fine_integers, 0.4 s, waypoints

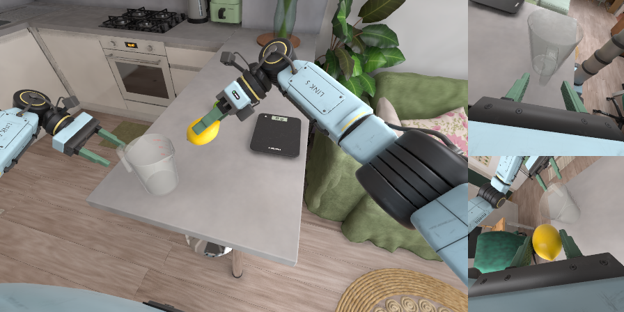R 448 197 226, -44 68 -59, 84 7 -54, 53. L 408 466 105, 7 -81 -59, -100 -8 0, 64. Camera 98 23 534, 66 19 -72, 28 -96 0
44762,19700,22635,-16817,-14267,-1420,5294,40771,46553,10496,17326,-15964,8820,6376

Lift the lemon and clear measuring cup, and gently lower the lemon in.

44765,19703,22637,-16784,-14263,-1423,4827,41093,41270,6275,17108,-15859,8902,4576
